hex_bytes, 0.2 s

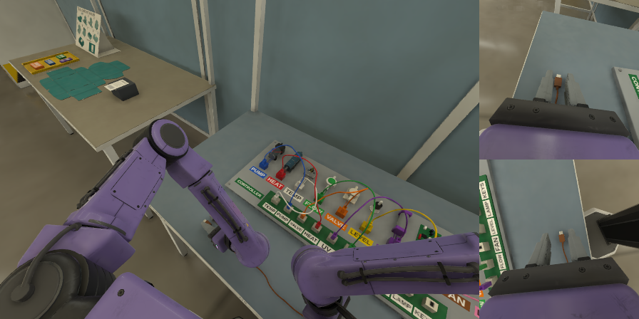R 207 598 45, 34 88 -32, -68 0 -73, 36. L -99 654 326, -64 50 59, 68 1 73, 26. Base. Camera 696, 0 73 68, 100 0 0

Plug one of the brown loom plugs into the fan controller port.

8008008008008008009E778F80986F800800800B9B800800800
